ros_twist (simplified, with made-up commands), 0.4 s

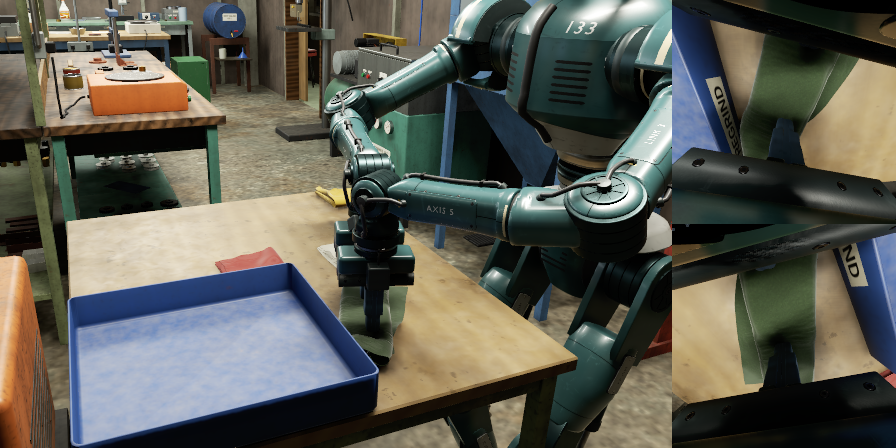R 420 -39 29, 0 0 -100, 93 -38 0, 0. L 464 56 30, 0 0 -100, -92 39 0, 0. Base. Camera 891 757 518, -43 -83 -37, -89 45 2

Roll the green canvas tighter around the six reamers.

right_twist: {linear: {x: 0.000, y: 0.000, z: 0.000}, angular: {x: 0.00, y: 0.00, z: 0.00}}
right_gripper: {position: 0.005}
left_twist: {linear: {x: -0.001, y: 0.002, z: 0.016}, angular: {x: 0.00, y: 0.00, z: 0.01}}
left_gripper: {position: 0.041}
cmd_vel: {linear: {x: 0.000, y: 0.000}, angular: {z: 0.000}}
